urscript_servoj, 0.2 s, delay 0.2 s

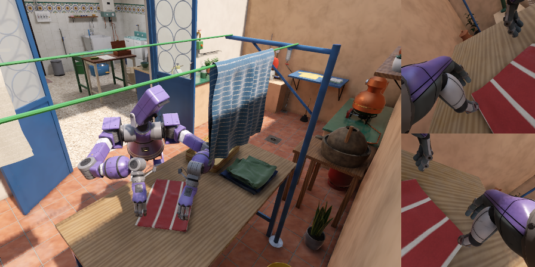R joints 119 21 -71 94 47 -92 66, 627 -12 92, 5 0 -100, 100 -2 5, 49, tips 15 15 125, 21 79 125, 4 79 126, -12 80 122. L joints 117 42 -65 78 77 -67 3, 683 180 92, 5 -2 -100, -86 51 -5, 49, tips 15 -15 125, 21 -78 125, 4 -79 126, -13 -79 121. Torso joints 261. Base. Camera 1467 58 995, -84 20 -50, 21 98 4
servoj([2.0850, 0.3628, -1.2403, 1.6383, 0.8129, -1.6022, 1.1474]) # right
rq_move(124) # right
set_thumb([0.015, 0.015, 0.125]) # right
set_index([0.021, 0.079, 0.125]) # right
set_middle([0.004, 0.079, 0.126]) # right
set_ring([-0.012, 0.080, 0.122]) # right
servoj([2.0485, 0.7250, -1.1285, 1.3651, 1.3421, -1.1752, 0.0469]) # left
rq_move(126) # left
set_thumb([0.015, -0.015, 0.125]) # left
set_index([0.021, -0.078, 0.125]) # left
set_middle([0.004, -0.079, 0.126]) # left
set_ring([-0.013, -0.079, 0.121]) # left
set_torso([0.261])
set_base([0.000, 0.000, 0.0000])

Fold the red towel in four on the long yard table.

servoj([2.0853, 0.3632, -1.2403, 1.6396, 0.8130, -1.6032, 1.1479]) # right
rq_move(123) # right
set_index([0.021, 0.078, 0.125]) # right
set_ring([-0.012, 0.079, 0.122]) # right
servoj([2.0483, 0.7260, -1.1284, 1.3676, 1.3416, -1.1749, 0.0483]) # left
rq_move(125) # left
set_index([0.021, -0.079, 0.125]) # left
set_middle([0.004, -0.078, 0.126]) # left
set_ring([-0.013, -0.079, 0.122]) # left
set_base([0.003, 0.021, -0.0386])
